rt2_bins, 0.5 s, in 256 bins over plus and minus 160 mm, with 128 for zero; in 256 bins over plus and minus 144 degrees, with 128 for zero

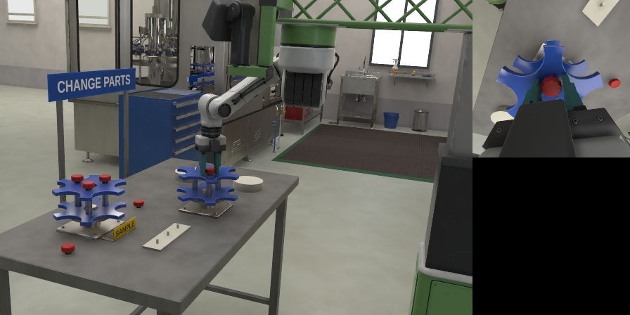R 681 -222 157, 0 0 -100, 72 70 -1, 41. Base. Camera 60 1253 604, 33 -91 -24, -94 -35 5

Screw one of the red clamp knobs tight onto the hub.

0 128 128 128 128 128 179 145 128 128 128
